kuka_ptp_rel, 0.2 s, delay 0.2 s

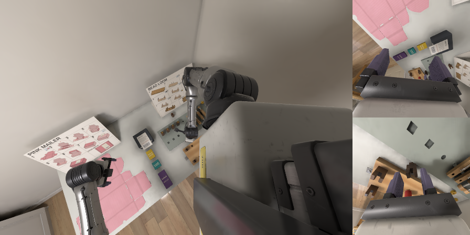R joints 15 50 -103 109 6 -57 -80, 81 -245 81, 0 0 -100, -9 -100 0, 41. L joints 51 13 -69 87 51 -97 65, 497 4 328, 0 0 -100, 0 -100 0, 94. Torso joints 732. Base. Head -86 69. Camera 164 -56 975, 2 -36 -93, -100 -7 0

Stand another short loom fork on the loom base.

R: PTP_REL {A1 0.03, A2 -0.10, A3 0.01, A4 -0.21, A5 0.06, A6 0.11, A7 -0.03}
